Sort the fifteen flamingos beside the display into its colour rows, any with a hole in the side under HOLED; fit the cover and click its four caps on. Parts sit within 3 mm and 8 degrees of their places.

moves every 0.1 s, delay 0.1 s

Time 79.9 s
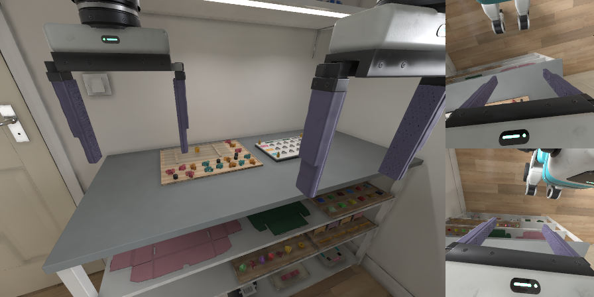C525 R543533301500600500403500475128e607485267 L467531319500600500403500475128e431479255 E486525

hold
R500498500 L500498500
R500493500e500493500 L500493500e500493500
R500486500e500485500 L500485500e500484500
R500479500e500479500 L500479500e500479500
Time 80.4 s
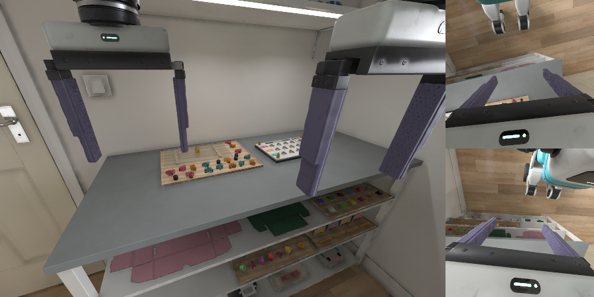C525 R543532301500600500403500475128e607486267 L467531319500600500403500475128e431480255 E486525

R500475500e499478500 L500475500e501479500
R500475500e499478499 L500476500e501480501
R500479500e500479500 L500479500e500480500
R500479500e500479500 L500479500e500479500
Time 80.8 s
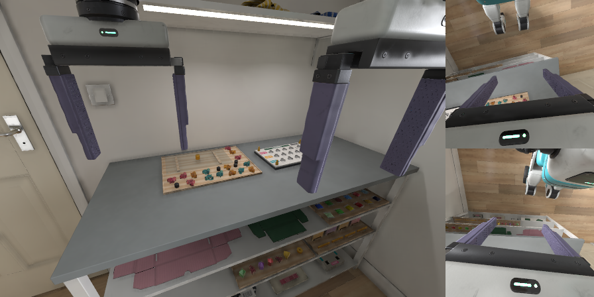C525 R543531301500600500403500475128e606486266 L467530319500600500403500475128e431480255 E486525

R500479500e500479500 L500479500e500479500
R500479500e500479500 L500479500e500479500
R500479500e500479500 L500479500e500479500
R500480500e500480500 L500480500e500479500
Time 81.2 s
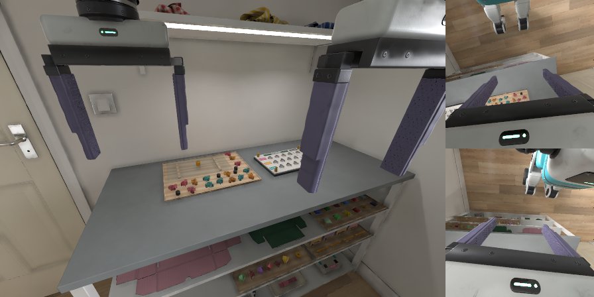C525 R543531301500600500403500475128e606486266 L467530319500600500403500475128e431480255 E486525

R500480500e500480500 L500480500e500480500
R500482500e500480500 L500481500e500480500
R500486500e502481501 L500486500e498480500
R500492500e502488501 L500493500e498486500
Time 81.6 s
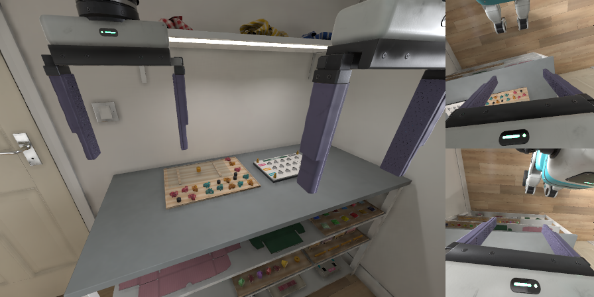C525 R543531301500600500403500475128e606486266 L467530319500600500403500475128e431480255 E486525

hold
hold
hold
hold
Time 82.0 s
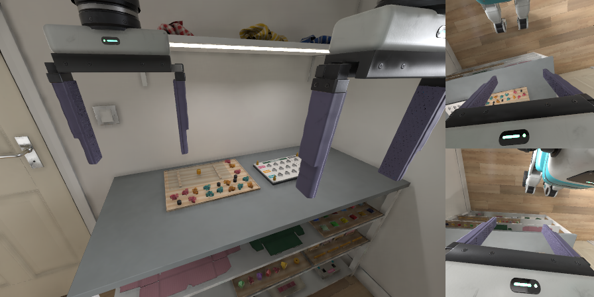C525 R543533301500600500403500475128e607485267 L467532319500600500403500475128e431479255 E486525

hold
B500500496
B501500490
B502500484
B502500478
